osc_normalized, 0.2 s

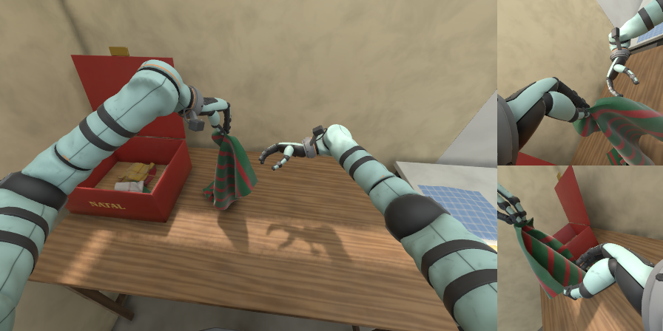R 554 -3 1083, -67 68 -31, 74 64 -20, 46, tips 13 10 105, 18 69 105, 3 69 105. L 537 117 1202, 21 -14 -97, -81 54 -25, 0, tips 12 -33 105, 18 -42 105, 5 -42 105. Base. Head 6 40. Camera 97 9 1485, 74 8 -67, 10 -99 0

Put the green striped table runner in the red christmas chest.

[0.000, 0.000, 0.000, 0.000, 0.000, 0.000, -0.15, 0.000, 0.000, 0.000, 0.000, 0.000, 0.000, 0.000, 0.000, 0.000, 0.000, 0.000, 0.000, 0.000, 0.000, 0.000, 1.00, 0.000, 0.000, 0.000, 0.000, 0.000, 0.000, 0.000, 0.000, 0.000, 0.000, 0.000, 0.000, 0.000, 0.000]
